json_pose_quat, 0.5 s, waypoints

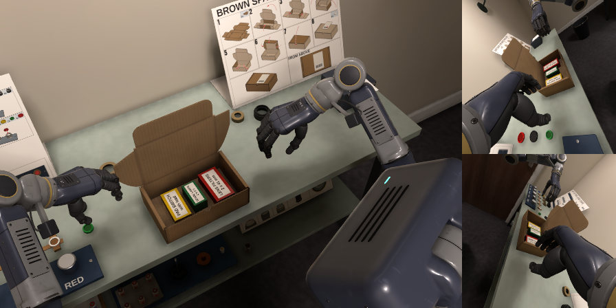R 510 -170 953, 5 20 -98, 23 95 20, 38, tips 15 20 124, 21 74 126, 4 74 126, -13 74 122, -27 76 110. L 569 242 953, 5 -20 -98, -22 95 -21, 62, tips 15 -8 124, 21 -85 125, 4 -85 125, -12 -86 122, -28 -88 109. Base. Camera -50 260 1758, 57 -31 -76, -50 -87 -2
{"right": {"position": [0.510, -0.170, 0.953], "rotation": [0.014, 0.118, 0.988, 0.101], "gripper": 0.038, "thumb": [0.015, 0.020, 0.124], "index": [0.021, 0.074, 0.126], "middle": [0.004, 0.074, 0.126], "ring": [-0.013, 0.074, 0.122], "little": [-0.027, 0.076, 0.110]}, "left": {"position": [0.569, 0.242, 0.953], "rotation": [0.013, -0.112, 0.988, -0.105], "gripper": 0.062, "thumb": [0.015, -0.008, 0.124], "index": [0.021, -0.085, 0.125], "middle": [0.004, -0.085, 0.125], "ring": [-0.012, -0.086, 0.122], "little": [-0.028, -0.088, 0.109]}, "base": [0.000, 0.000, 0.000]}

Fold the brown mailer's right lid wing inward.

{"right": {"position": [0.511, -0.171, 0.952], "rotation": [0.013, 0.118, 0.988, 0.101], "index": [0.021, 0.073, 0.126], "middle": [0.004, 0.073, 0.126]}, "left": {"position": [0.570, 0.241, 0.952], "rotation": [0.012, -0.112, 0.988, -0.105], "gripper": 0.061, "middle": [0.003, -0.086, 0.126], "little": [-0.028, -0.089, 0.110]}, "base": [0.011, -0.005, 0.000]}
